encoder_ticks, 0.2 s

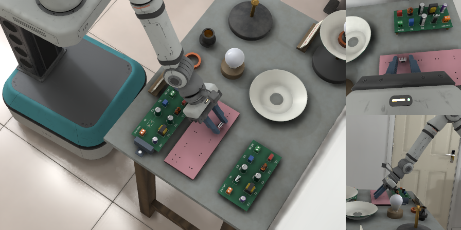R joints 14 40 110 150 13 22, 693 -132 834, 66 -5 -75, -8 -100 -1, 31. Torso joints 455. Camera 883 -785 2357, -19 37 -91, 87 50 2
2207,2506,3304,3759,2196,2299,31,455

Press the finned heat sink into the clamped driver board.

2207,2506,3305,3760,2197,2297,31,455
